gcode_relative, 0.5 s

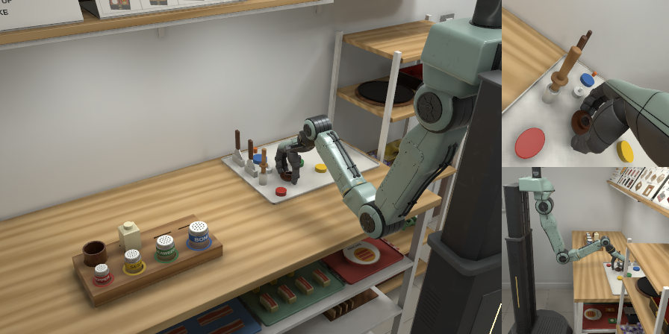R 642 71 23, 0 0 -100, 100 4 0, 56, tips 20 15 149, 31 91 150, 8 90 150, -13 48 80. Base. Camera -670 796 928, 79 -35 -51, -40 -92 2

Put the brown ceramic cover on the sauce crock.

G91 G1 X0.5 Y0.0 Z0.6 A0.1 B-0.2 C0.0 S35.4
M100 (thumb) -0.1 6.7 -0.8
M100 (index) -0.6 -5.1 -0.6
M100 (middle) 0.8 -4.5 -0.6
M100 (ring) 0.0 0.0 -2.1
